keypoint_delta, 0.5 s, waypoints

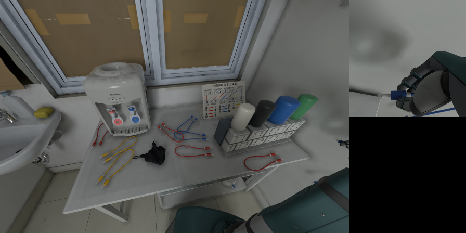R 756 428 301, -5 92 39, 99 10 -9, 6, tips 12 33 124, 23 55 126, 4 55 125. Base. Camera 1397, 0 66 75, 100 0 0

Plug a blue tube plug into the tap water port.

R514614555506495511493494512t504516495i498486495m500494497 B500500500
